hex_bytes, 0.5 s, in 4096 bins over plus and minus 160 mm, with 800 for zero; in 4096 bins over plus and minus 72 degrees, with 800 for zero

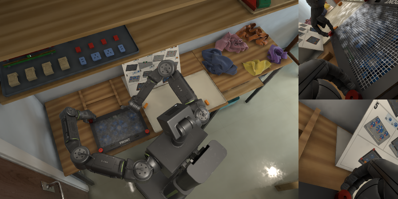R -47 1310 657, 0 100 0, 5 0 100, 22, tips 13 22 105, 20 56 106, 5 57 106, -8 35 48, -19 34 44. L -329 1310 532, 0 100 0, -89 0 -46, 22, tips 13 -22 104, 20 -56 105, 6 -56 105, -9 -36 47, -18 -35 43. Base. Camera 1362, 4 88 47, 100 -4 0

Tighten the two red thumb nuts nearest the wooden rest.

8017EA7EC80C8012DA9077FF7AC8028028648028008538028017EF82280A7F38367FF8127EB7E97FD3649228008658048017C18008027B380280381D8547FA81982F800800800
